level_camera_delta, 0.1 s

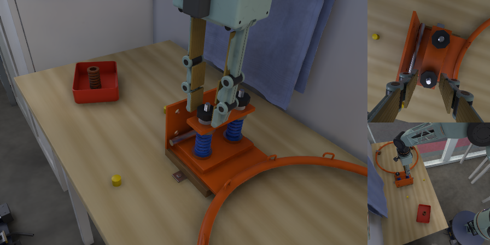R 59 305 441, 0 100 0, 70 0 -71, 48. Camera 465, 3 62 78, 100 -5 0

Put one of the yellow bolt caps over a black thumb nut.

R500494500
